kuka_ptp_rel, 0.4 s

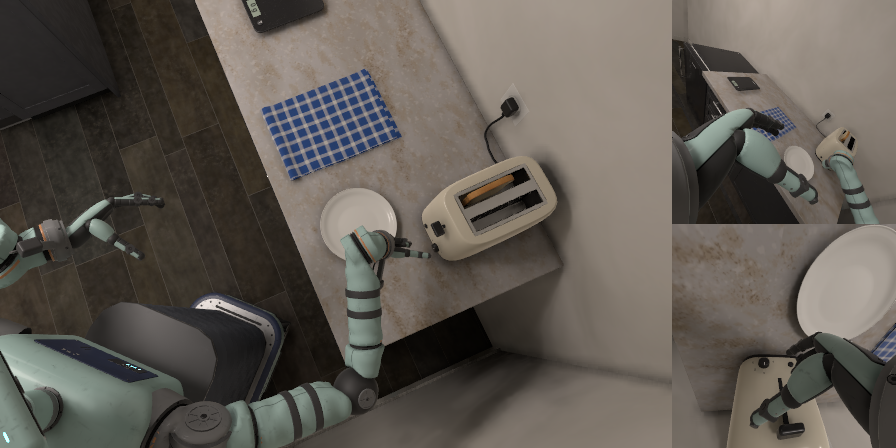R joints 35 55 -19 93 61 -111 -38, 530 -492 113, 30 -90 -31, 30 40 -87, 61, tips 13 -10 103, 13 89 103, 5 36 63. L joints 103 58 -50 140 -140 88 -40, 333 -35 424, 14 -92 -35, -93 -25 27, 81, tips 13 10 103, 18 -89 104, 3 -89 105. Torso joints 321. Camera 314 -378 1114, 20 8 -98, 37 -93 0

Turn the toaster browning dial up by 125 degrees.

R: PTP_REL {A1 8.39, A2 -6.44, A3 -9.88, A4 -17.46, A5 -7.85, A6 -0.89, A7 -4.99}
R: GRIP(33.9)
R: SET_thumb({thumb_x 0.1, thumb_y 18.3, thumb_z 1.1})
R: SET_index({index_x -0.4, index_y -19.1, index_z 1.5})
